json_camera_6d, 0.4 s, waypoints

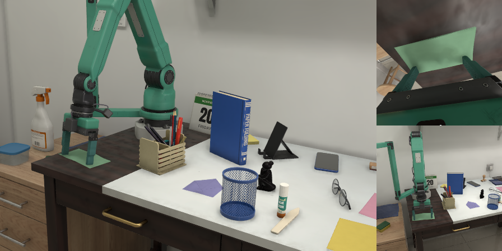R -333 90 1283, -15 98 15, 77 20 -61, 110. Camera 469, 4 -96 -28
{"arm": {"position": [-0.333, 0.090, 1.283], "rotation": [0.622, -0.023, 0.782, 0.769, 0.204, -0.605], "gripper": 0.110}}

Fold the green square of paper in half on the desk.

{"arm": {"position": [-0.332, 0.056, 1.265], "rotation": [0.613, 0.035, 0.789, 0.769, 0.201, -0.607], "gripper": 0.110}}
